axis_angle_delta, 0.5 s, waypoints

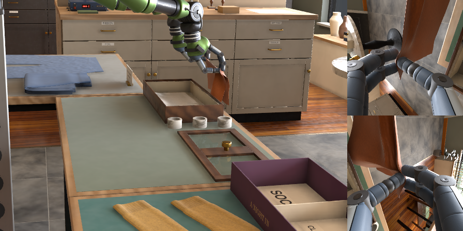R 688 10 156, 75 -7 -66, 66 -6 75, 0, tips 0 -9 143, 12 3 145, -12 3 145. L 705 223 152, 75 -7 -65, -65 7 -76, 0, tips 0 -2 142, 12 -17 145, -12 -16 145. Base. Camera -121 -1893 545, 31 91 -27, 95 -31 2

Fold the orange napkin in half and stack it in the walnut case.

right position: -8.2 0.7 -3.9; rotation: 0.11 0.99 0.00 10.4; thumb: 0.0 0.9 -0.4; index: 0.0 -0.7 -0.4; middle: 0.0 -0.7 -0.3
left position: -8.3 0.8 -3.8; rotation: 0.12 0.99 0.00 10.5; thumb: 0.0 -0.7 -0.5; index: 0.0 0.8 -0.2; middle: 0.0 0.6 -0.2
base: 0.0 0.0 0.0
